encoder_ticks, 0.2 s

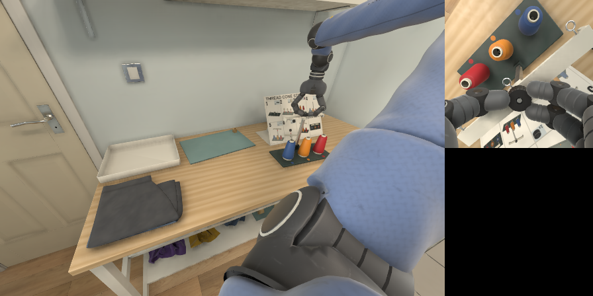R joints 25 133 -50 92 -70 38 63, 261 -965 1004, 0 0 -100, 99 14 0, 18, tips 0 -22 158, 15 18 160, -15 19 160. Torso joints 489. Base. Head -52 33. Camera 106 -78 1325, 52 -65 -55, -78 -62 0
2329,3566,1477,3095,1246,2475,2765,18,0,-22,158,15,18,160,-15,19,160,489,0,0,2048,1461,2426

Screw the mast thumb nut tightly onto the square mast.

2337,3559,1483,3093,1230,2468,2840,4,0,-7,150,15,7,154,-15,6,154,489,0,0,2048,1462,2426
